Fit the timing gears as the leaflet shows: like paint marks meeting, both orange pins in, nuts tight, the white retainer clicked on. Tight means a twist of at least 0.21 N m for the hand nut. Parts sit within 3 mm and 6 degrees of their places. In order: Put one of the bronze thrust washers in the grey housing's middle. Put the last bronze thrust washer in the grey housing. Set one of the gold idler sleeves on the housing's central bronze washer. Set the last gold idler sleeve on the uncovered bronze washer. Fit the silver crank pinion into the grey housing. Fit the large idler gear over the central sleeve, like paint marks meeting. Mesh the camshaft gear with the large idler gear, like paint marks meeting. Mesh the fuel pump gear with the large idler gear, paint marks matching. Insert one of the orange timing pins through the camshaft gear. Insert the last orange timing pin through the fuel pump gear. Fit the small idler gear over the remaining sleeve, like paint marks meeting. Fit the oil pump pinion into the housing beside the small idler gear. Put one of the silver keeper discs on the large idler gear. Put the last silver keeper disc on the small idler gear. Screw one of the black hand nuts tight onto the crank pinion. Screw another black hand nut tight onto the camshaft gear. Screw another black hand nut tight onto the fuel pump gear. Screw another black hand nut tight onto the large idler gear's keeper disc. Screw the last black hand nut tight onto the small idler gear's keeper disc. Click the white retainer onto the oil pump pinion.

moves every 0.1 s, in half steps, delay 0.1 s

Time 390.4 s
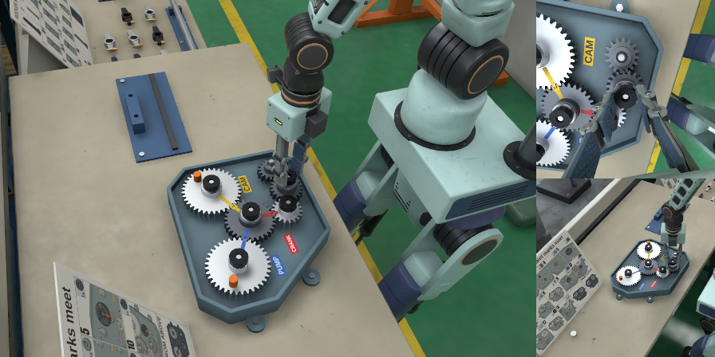C549 R524679410500600500572501570031e570535417

hold
hold
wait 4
R500500500500500500478
hold
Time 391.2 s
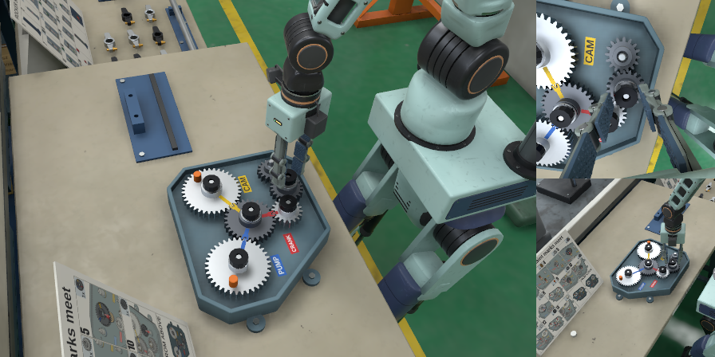C549 R524679410499600500572501570040e570535417

hold
hold
hold
hold
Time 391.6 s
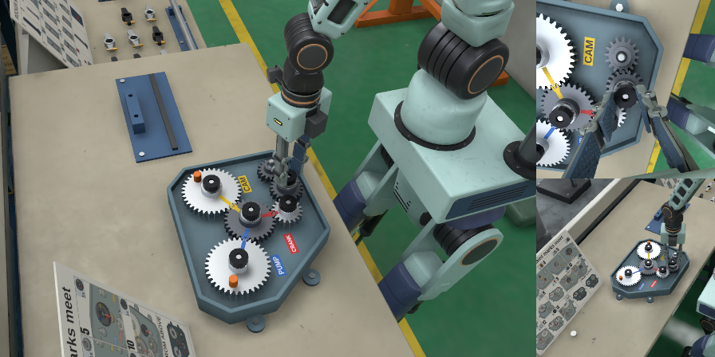C549 R524679410500600500572500570031e570535417

hold
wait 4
R500500500501500502514
R500500500501500502509
hold
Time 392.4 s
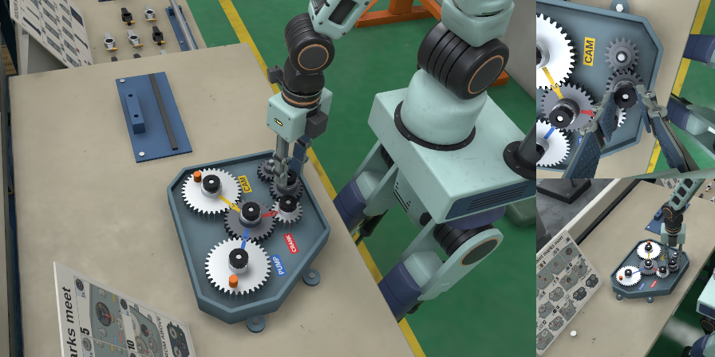C549 R524679410499600500571501570034e570535417

hold
R500500500
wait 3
R500500500499500498478
hold
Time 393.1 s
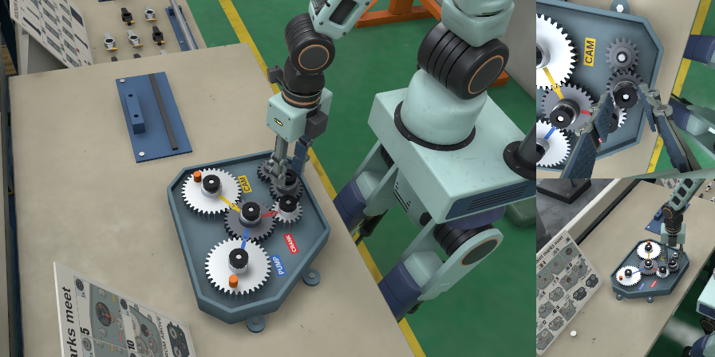C549 R524679410499600500572501570040e570534417

R500500500500500500500
hold
hold
hold
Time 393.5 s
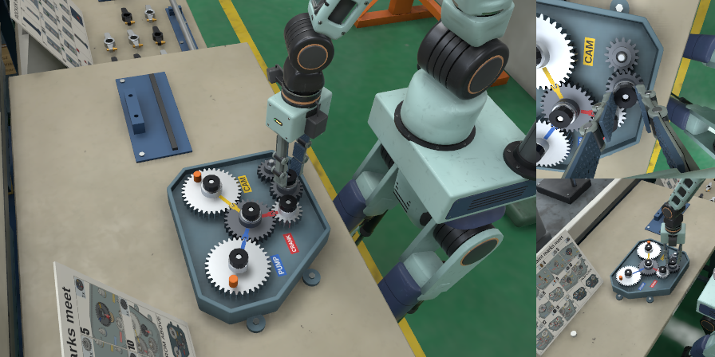C549 R524679410500600500572500570031e570535417

hold
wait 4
R499500498500500500515
R499500498500500500509
R500500500
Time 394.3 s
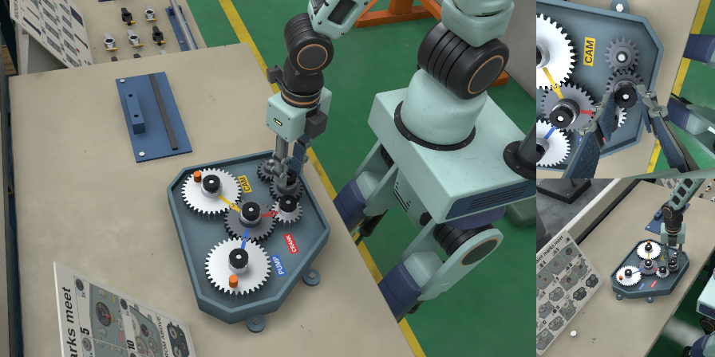C549 R524679410500600500572500570036e570535417

hold
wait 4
R500500500500500500478
hold
hold
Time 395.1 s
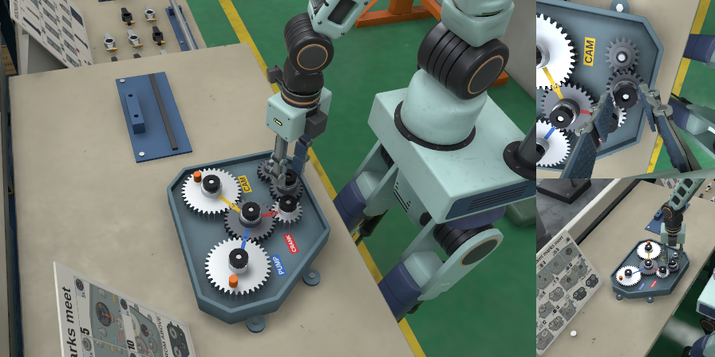C549 R524679410500600500572500570039e570535417

hold
hold
hold
hold
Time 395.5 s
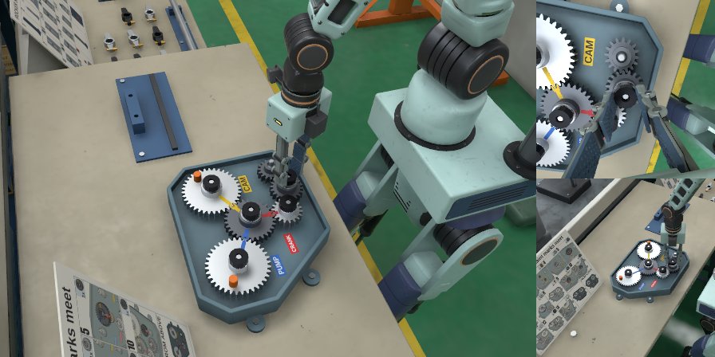C549 R524679410500600500572500570031e570535417

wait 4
R499500498500500500514
R499500498500500500509
hold
hold
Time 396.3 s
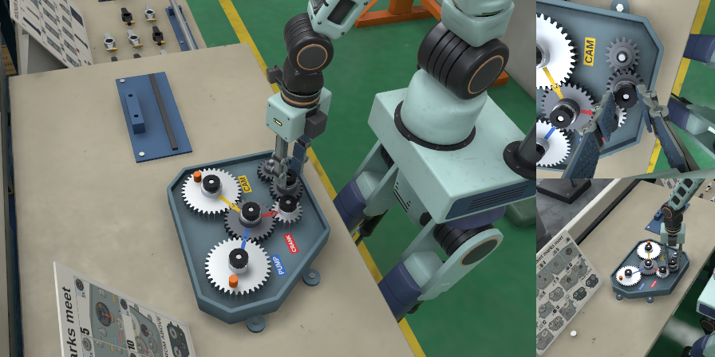C549 R523679410500600500572500570038e570535417

R501500502
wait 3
R500500500500500500478
hold
hold
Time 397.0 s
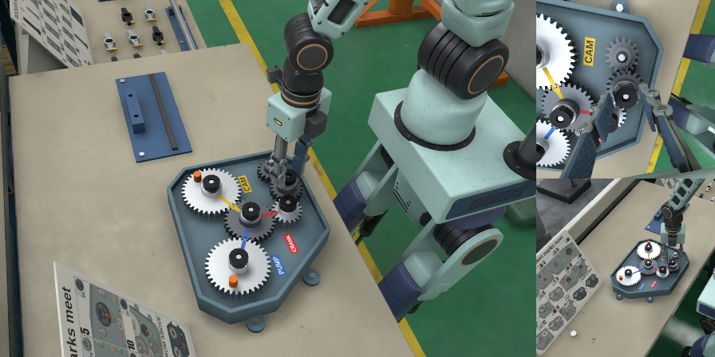C549 R524679410500600500572500570040e570535417

hold
hold
hold
hold
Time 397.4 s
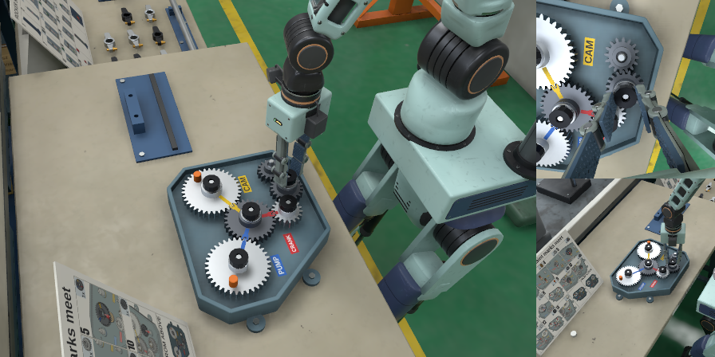C549 R524679410500600500572500570031e570535417

hold
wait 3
R499500498500500500514
R499500498500500500509
hold
